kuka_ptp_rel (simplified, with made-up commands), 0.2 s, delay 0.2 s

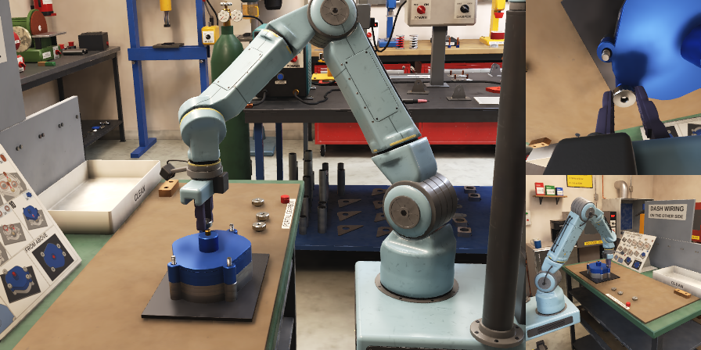R joints 34 26 54 116 -44 59 -151, 476 55 105, 0 0 -100, 17 99 0, 27. Torso joints 469. Base. Camera 203 1221 563, 13 -95 -30, -99 -13 -3

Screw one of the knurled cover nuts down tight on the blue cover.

PTP_REL {A1 -3.47, A2 -2.34, A3 -4.96, A4 0.85, A5 4.20, A6 -1.78, A7 19.89}
GRIP(0.3)
